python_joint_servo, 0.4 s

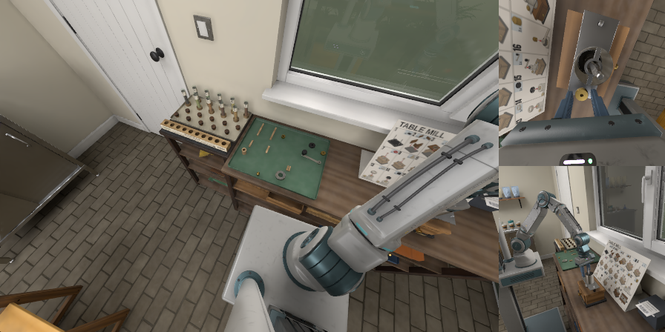R joints 27 38 -27 104 24 44 7, 404 -371 134, 0 1 -100, -96 -27 0, 33. Torso joints 540. Base. Camera -14 173 754, 47 18 -87, 35 -94 0
arm.servo_j([0.475, 0.667, -0.467, 1.816, 0.422, 0.761, 0.129])
arm.gripper.move(0.033)
torso.move(0.540)
base.move(0.000, 0.000, 0.000)

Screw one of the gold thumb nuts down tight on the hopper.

arm.servo_j([0.603, 0.644, -0.290, 1.811, 0.261, 0.729, -0.444])
